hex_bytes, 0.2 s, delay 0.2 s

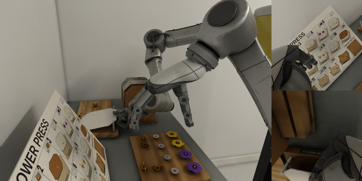R -89 387 745, -89 3 46, -1 100 -8, 0, tips 17 40 134, 18 59 135, 7 49 68, -12 46 60. L 64 197 356, 0 100 0, 100 0 5, 104, tips 9 10 133, 25 -112 135, 6 -113 135, -11 -113 131. Base. Camera 454, 1 33 94, 100 -2 0

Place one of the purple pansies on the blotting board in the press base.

87D7E1756800800800F6C8008008008057F27FF8007EF83280D7F3829800800800800800800000800800800800800800800800800800800800800800800
